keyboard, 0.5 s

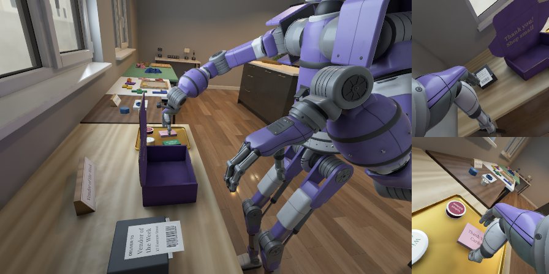R -161 421 951, 0 100 0, -41 0 91, 73, tips 15 3 124, 21 92 126, 4 91 125, -12 92 122. L 128 240 337, 0 100 0, 98 0 21, 96, tips 15 12 123, 21 -106 124, 4 -106 125, -13 -107 122. Camera 461, 4 43 90, 100 -10 0

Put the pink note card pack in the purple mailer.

R> d1 f15 x18 thumb 0 8 0 index 0 -7 0 middle 0 -8 0 ring 0 -8 0
